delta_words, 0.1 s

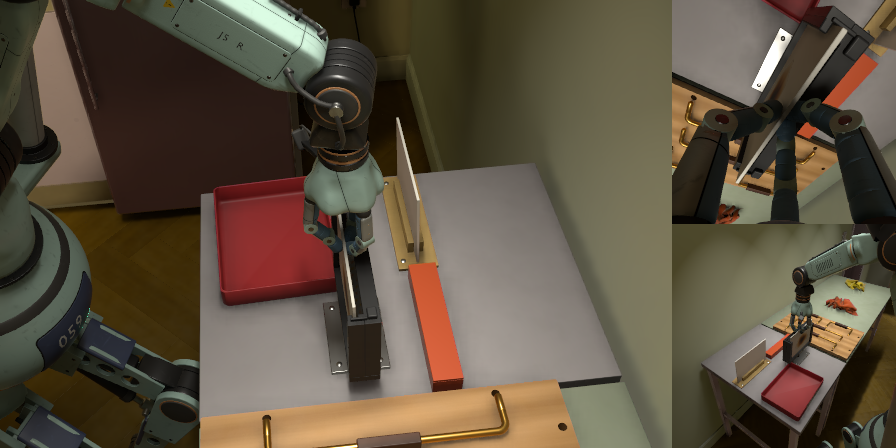R -9 787 720, 0 100 1, 99 0 10, 2, tips 0 -10 146, 8 6 145, -5 5 146. Camera 970, -2 72 69, 100 3 0

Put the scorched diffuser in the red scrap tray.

R left 1 up 4 near 1 open 29t500527480i471482473m531480469
